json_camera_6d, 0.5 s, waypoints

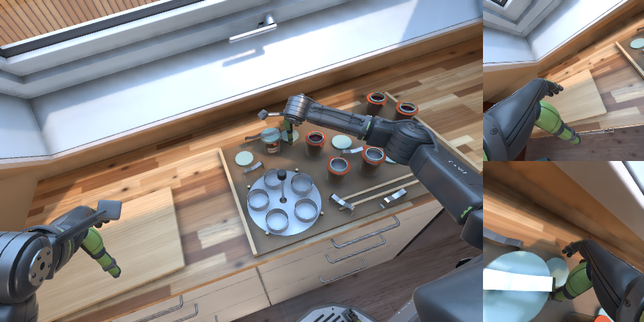R 182 -110 933, 16 62 77, 5 -78 62, 87, tips 16 -4 124, 23 99 125, 6 97 125, -10 40 66, -21 39 59. L -251 155 464, 16 62 77, 52 61 -60, 96, tips 15 12 123, 21 -106 124, 4 -106 125, -13 -107 122, -28 -104 102. Base. Camera 720, -16 -62 -77
{"right": {"position": [0.182, -0.110, 0.933], "rotation": [-0.986, 0.062, 0.155, 0.048, -0.783, 0.620], "gripper": 0.087, "thumb": [0.016, -0.004, 0.124], "index": [0.023, 0.099, 0.125], "middle": [0.006, 0.097, 0.125], "ring": [-0.010, 0.040, 0.066], "little": [-0.021, 0.039, 0.059]}, "left": {"position": [-0.251, 0.155, 0.464], "rotation": [0.836, -0.499, 0.229, 0.525, 0.605, -0.598], "gripper": 0.096, "thumb": [0.015, 0.012, 0.123], "index": [0.021, -0.106, 0.124], "middle": [0.004, -0.106, 0.125], "ring": [-0.013, -0.107, 0.122], "little": [-0.028, -0.104, 0.102]}, "base": [0.000, 0.000, 0.000]}

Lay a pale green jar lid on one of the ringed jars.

{"right": {"position": [0.185, -0.100, 0.947], "rotation": [-0.986, 0.062, 0.154, 0.048, -0.784, 0.619], "gripper": 0.082, "thumb": [0.015, -0.002, 0.124], "index": [0.023, 0.096, 0.125], "middle": [0.006, 0.095, 0.125], "ring": [-0.010, 0.040, 0.065], "little": [-0.021, 0.039, 0.059]}, "left": {"position": [-0.251, 0.155, 0.465], "rotation": [0.836, -0.498, 0.230, 0.525, 0.605, -0.599], "gripper": 0.096, "thumb": [0.015, 0.012, 0.123], "index": [0.021, -0.106, 0.124], "middle": [0.004, -0.106, 0.125], "ring": [-0.013, -0.107, 0.122], "little": [-0.028, -0.104, 0.102]}, "base": [0.000, 0.000, 0.000]}
